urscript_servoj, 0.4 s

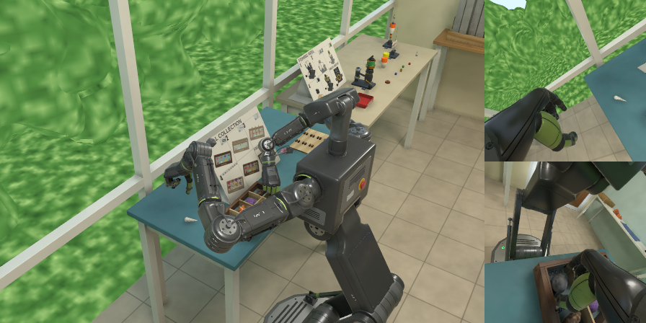R joints 84 38 -108 103 -60 63 92, 337 -96 43, 0 0 -100, -75 66 0, 28, tips 13 17 124, 15 76 126, 6 45 64, -10 42 57, -22 41 52. L joints 133 82 -106 118 82 -85 45, 421 377 330, -1 -1 -100, -99 -17 1, 30, tips 15 -16 124, 15 -78 125, 6 -44 74, -10 -40 66, -21 -39 60. Torso joints 438. Base. Camera -590 1307 1398, 51 -64 -57, -78 -62 0
servoj([1.4614, 0.6633, -1.8824, 1.7907, -1.0513, 1.1007, 1.6069]) # right
rq_move(180) # right
set_thumb([0.013, 0.017, 0.124]) # right
set_index([0.015, 0.076, 0.126]) # right
set_middle([0.006, 0.045, 0.064]) # right
set_ring([-0.010, 0.042, 0.057]) # right
set_little([-0.022, 0.041, 0.052]) # right
servoj([2.3297, 1.4230, -1.8522, 2.0573, 1.4368, -1.4825, 0.7858]) # left
rq_move(176) # left
set_thumb([0.015, -0.016, 0.124]) # left
set_index([0.015, -0.078, 0.125]) # left
set_middle([0.006, -0.044, 0.074]) # left
set_ring([-0.010, -0.040, 0.066]) # left
set_little([-0.021, -0.039, 0.060]) # left
set_torso([0.438])
set_base([0.000, 0.000, 0.0000])

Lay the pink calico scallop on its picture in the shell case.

servoj([1.5328, 0.8944, -1.8595, 1.8786, -1.0148, 1.1193, 1.6699]) # right
rq_move(179) # right
set_thumb([0.014, 0.017, 0.124]) # right
set_index([0.015, 0.076, 0.125]) # right
set_middle([0.006, 0.044, 0.072]) # right
set_ring([-0.010, 0.040, 0.064]) # right
set_little([-0.021, 0.039, 0.055]) # right
servoj([2.3306, 1.4225, -1.8516, 2.0592, 1.4369, -1.4838, 0.7878]) # left
rq_move(177) # left
set_middle([0.006, -0.044, 0.073]) # left
set_ring([-0.010, -0.040, 0.065]) # left
set_base([0.000, 0.000, 0.0001])
